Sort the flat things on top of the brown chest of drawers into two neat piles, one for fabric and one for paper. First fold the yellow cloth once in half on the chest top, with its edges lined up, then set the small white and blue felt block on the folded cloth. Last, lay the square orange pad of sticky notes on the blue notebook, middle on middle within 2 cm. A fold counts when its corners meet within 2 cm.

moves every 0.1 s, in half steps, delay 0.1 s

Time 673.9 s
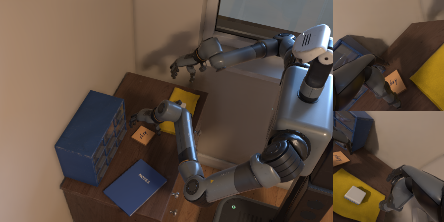C550 R523807558500600500407500537061t517508624i527585625m506585625r484585621e631775580 L484837509497600499586502449096t517511622i529398625m506396625r482396621e534791411

L497546503498500501500
L498532501
L500520500
hold
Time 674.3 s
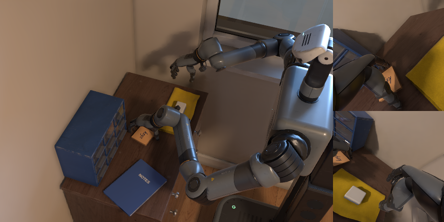C550 R523807558500600500407500537061t517508624i527585625m506585625r484585621e631775580 L484845510496600498586502449096t517511622i529398625m506396625r482396621e535792413

L501506497
Lt501499500
hold
hold
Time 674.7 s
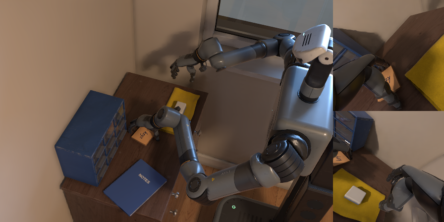C550 R523807558500600500407500537061t517508624i527585625m506585625r484585621e631775580 L484846510496600498586503449096t516511622i529398625m506395625r482396621e536792413

Lt500492502i500502500m500503500r500504500
Lt500487502i499507500m500508500r501509500
Lt500483501i499510499m500512500r501513500
L499504498i499508499m500512500r501513500
